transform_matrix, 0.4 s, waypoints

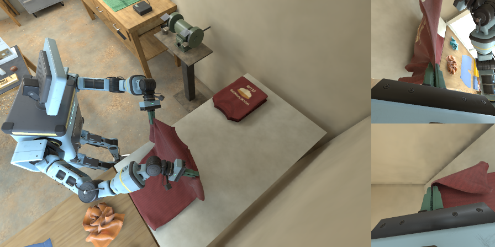R 808 -428 317, 88 -21 -42, -47 -32 -82, 2. L 607 -105 319, -4 -77 -64, -69 -44 58, 3. Base. Camera 799 -635 1215, -1 48 -88, 99 -12 -7
right matrix: -0.033 -0.469 0.882 0.808 -0.924 -0.321 -0.206 -0.428 0.380 -0.823 -0.423 0.317; gripper: 0.002
left matrix: 0.725 -0.688 -0.042 0.607 -0.463 -0.441 -0.769 -0.105 0.510 0.577 -0.638 0.319; gripper: 0.003
base: 0.000 0.000 0.000

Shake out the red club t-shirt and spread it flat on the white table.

right matrix: -0.026 -0.466 0.884 0.846 -0.921 -0.334 -0.203 -0.398 0.390 -0.819 -0.421 0.273; gripper: 0.000
left matrix: 0.730 -0.681 -0.052 0.640 -0.480 -0.457 -0.749 -0.078 0.486 0.572 -0.661 0.275; gripper: 0.000
